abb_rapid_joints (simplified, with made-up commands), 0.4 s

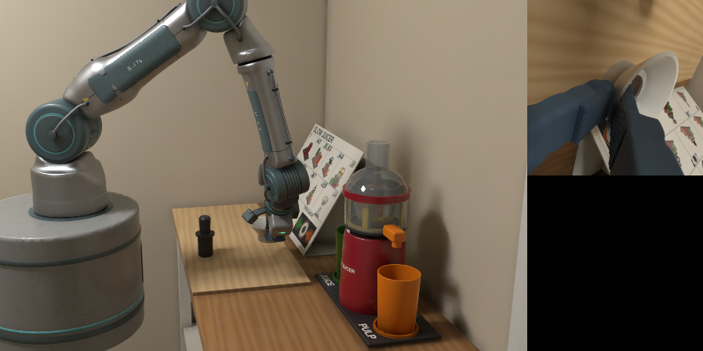R joints 33 47 118 65 50 -71, 478 -90 90, 25 66 -71, 26 66 71, 3. Torso joints 326. Camera -261 -1336 610, 48 84 -25, 87 -50 0
MoveAbsJ [33.3,47.0,118.2,64.5,49.7,-70.5], v10, fine, tool0;
g_MoveTo 3.1;
Set_torso [325.8];

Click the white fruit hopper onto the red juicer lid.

MoveAbsJ [38.3,35.3,120.2,62.7,52.0,-57.9], v300, fine, tool0;
g_MoveTo 0.0;
